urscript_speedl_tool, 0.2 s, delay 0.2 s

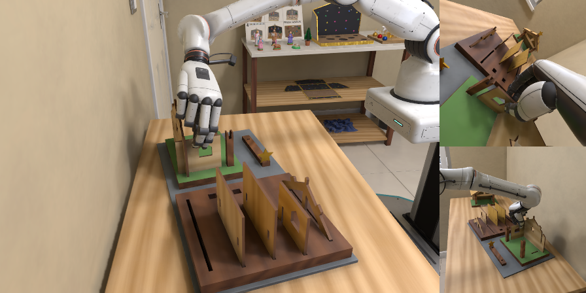R -69 412 798, -23 95 -19, 30 -11 -95, 10, tips 21 50 177, 33 81 178, 9 81 178, -15 61 80, -32 60 73. Base. Camera 533, -2 48 88, 100 4 0

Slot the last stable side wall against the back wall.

speedl(in_tool([-0.011, 0.000, -0.026, 0.00, 0.00, 0.00]), a=5)
rq_move(229)
set_thumb([0.000, 0.000, 0.000])
set_index([0.000, 0.000, 0.000])
set_middle([0.000, 0.000, 0.000])
set_ring([0.000, -0.008, 0.028])
set_little([-0.003, -0.002, 0.019])
set_base([0.000, 0.000, 0.00])
